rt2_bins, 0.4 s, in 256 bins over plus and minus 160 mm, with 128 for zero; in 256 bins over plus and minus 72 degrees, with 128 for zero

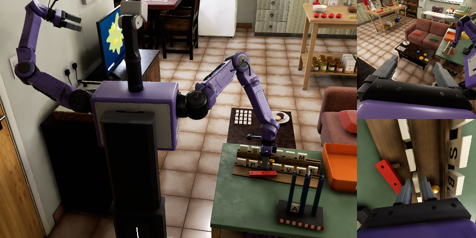R 204 -574 45, 0 1 -100, 98 -17 0, 27. L 480 378 652, 37 -82 -43, -93 -34 -13, 94. Base. Camera -1214 -348 1148, 85 12 -52, 12 -99 -3

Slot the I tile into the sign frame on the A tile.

0 128 128 128 128 128 128 254 128 128 128 128 128 128 0 128 128 128
